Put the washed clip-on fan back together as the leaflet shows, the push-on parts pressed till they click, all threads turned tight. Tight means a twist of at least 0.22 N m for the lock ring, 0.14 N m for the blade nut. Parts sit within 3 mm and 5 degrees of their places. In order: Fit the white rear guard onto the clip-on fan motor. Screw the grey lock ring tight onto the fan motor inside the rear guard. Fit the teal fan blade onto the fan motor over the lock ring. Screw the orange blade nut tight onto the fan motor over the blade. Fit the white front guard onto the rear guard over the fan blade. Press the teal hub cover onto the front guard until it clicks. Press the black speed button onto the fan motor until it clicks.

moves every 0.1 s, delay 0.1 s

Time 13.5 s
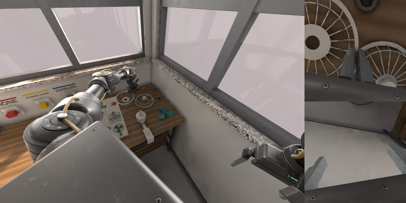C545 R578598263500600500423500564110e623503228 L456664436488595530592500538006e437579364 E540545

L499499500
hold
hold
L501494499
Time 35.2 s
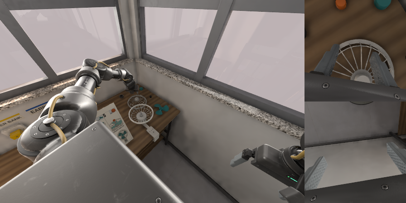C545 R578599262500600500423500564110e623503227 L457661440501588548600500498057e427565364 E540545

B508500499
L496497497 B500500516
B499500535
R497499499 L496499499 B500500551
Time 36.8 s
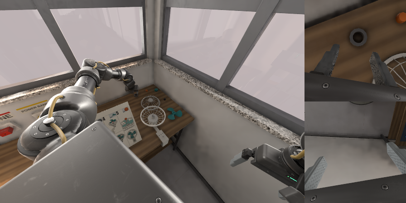C545 R578598263500600500423500564110e624504228 L457661440501588548600500498057e427565364 E540545

hold
hold
L500506504500501500500
L501512508500502500500
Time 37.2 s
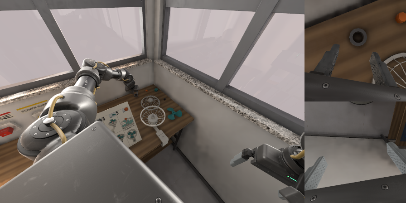C545 R578599263500600500423500564110e623504228 L457661440501588548600500498057e427565364 E540545

L504522514500505500500
L505528518500506500500
L504528517500505500500
L502523514500503500500
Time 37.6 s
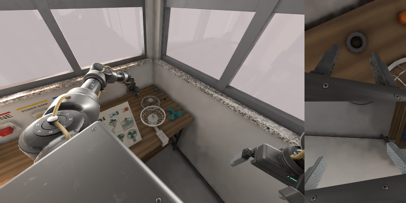C545 R578598263500600500423500564110e623503228 L458669445504588547600500492057e435572365 E540545

L501517510
L501512506
L500507503501500500500
hold
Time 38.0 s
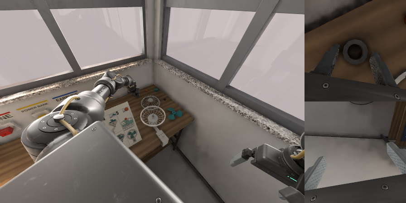C545 R578598263500600500423500564110e623503228 L459677450505588547599500489057e445582364 E540545

hold
hold
L500499500500500500494
hold
hold
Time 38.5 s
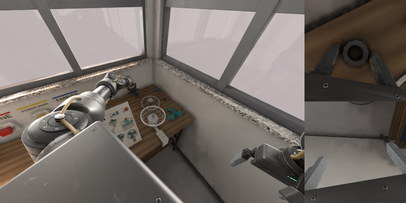C545 R578598263500600500423500564110e623503228 L459678450505588548599500489057e445583364 E540545

hold
L500500500500500500494
hold
L500500500500500500494
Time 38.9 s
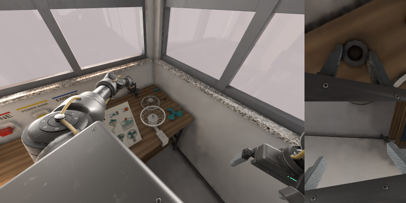C545 R578599263500600500423500564110e623504228 L459678450505588548599500489045e445583364 E540545

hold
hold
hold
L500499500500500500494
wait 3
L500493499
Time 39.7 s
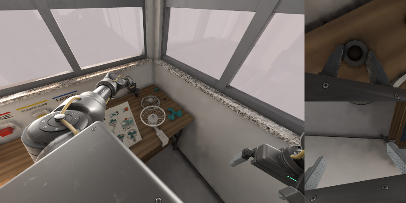C545 R578599263500600500423500564110e623503228 L459678450505588548599500489043e446583364 E540545

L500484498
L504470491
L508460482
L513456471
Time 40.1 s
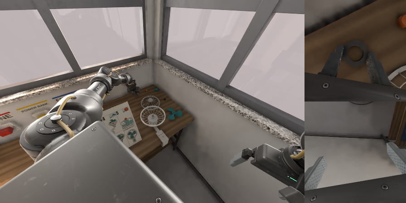C545 R578599263500600500423500564110e623503228 L460669448505588548599500490043e440576365 E540545

L516458463
L519462458499499500500e472467495
L520465456e478473495
L522468453
